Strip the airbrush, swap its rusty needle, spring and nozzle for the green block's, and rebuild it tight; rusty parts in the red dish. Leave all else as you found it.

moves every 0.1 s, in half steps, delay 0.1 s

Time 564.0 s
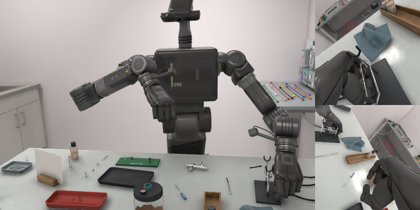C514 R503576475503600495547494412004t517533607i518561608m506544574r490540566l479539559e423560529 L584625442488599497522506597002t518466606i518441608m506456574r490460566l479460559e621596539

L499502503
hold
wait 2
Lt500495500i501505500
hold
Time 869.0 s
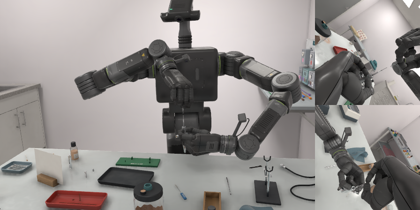C514 R518564481499600491554493416000t518537607i519552608m507543570r490541563l478539557e432546520 L516583483429483568569501572000t518464606i519445608m507455562r489457555l477458551e616556513

R501498502493500505500
R502500504490500507500
R504502505488500507500
R502504504487498506500
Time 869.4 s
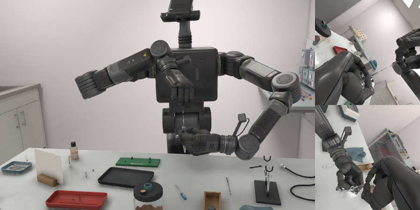C514 R518564481496599486555490417000t518537607i519552608m507543570r490541563l478539557e433546520 L516583483429483568569501572000t518465606i519445608m507455562r489457555l477458551e616556513

R501504502489498505500
R501502502493500503500
R502502504
hold
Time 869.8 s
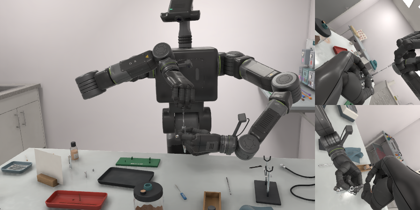C514 R518565481493598479555486418000t518537607i519552608m507543570r490541563l478539557e433546520 L516583483429483568569501572000t518464606i519445608m507455562r489457555l477458551e616556513

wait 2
R499498503
hold
R499500503498500501500
R499502503497500499500
R499506503
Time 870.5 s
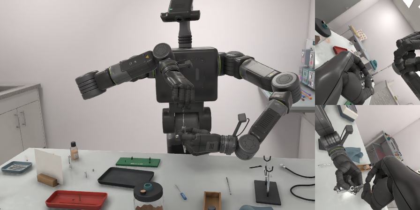C514 R518566481493598479555486418000t518537607i519552608m507543570r490541563l478539557e433546520 L516583483429483568569501572000t518465606i519445608m507455562r489457555l477458551e616556513

R499508503
R501508502
R501508502
R501506502
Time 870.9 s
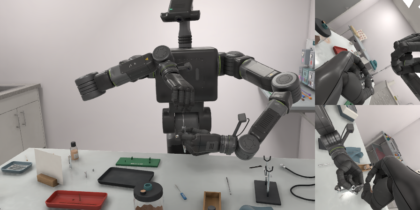C514 R518568481494597478555485418000t518537607i519552608m507543570r490541563l478539557e432548521 L516583483429483568569501572000t518465606i519445608m507455562r489457555l477458551e616556513

R501504502
R501502502
hold
hold
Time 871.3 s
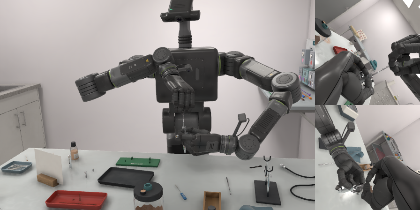C514 R518569481494597478555485418000t518537607i519552608m507543570r490541563l478539557e432549521 L516583483429483568569501572000t518465606i519445608m507455562r489457555l477458551e616556513

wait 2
R500498504
R500502504
R501504502
R501506502
